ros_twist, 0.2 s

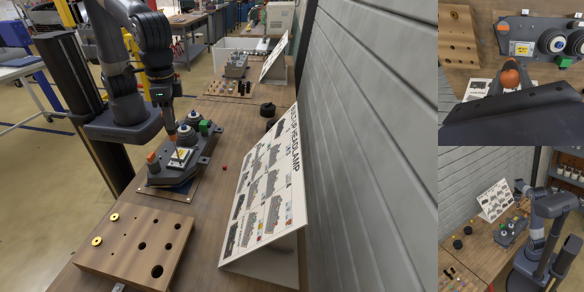R 396 -256 1116, 0 0 -100, -31 95 0, 32. Base. Camera 649 -701 1417, -20 76 -63, 97 23 -3

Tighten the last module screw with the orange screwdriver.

twist: {linear: {x: -0.001, y: -0.003, z: 0.002}, angular: {x: 0.00, y: 0.00, z: 2.01}}
gripper: {position: 0.000}
cmd_vel: {linear: {x: 0.000, y: 0.000}, angular: {z: 0.00}}
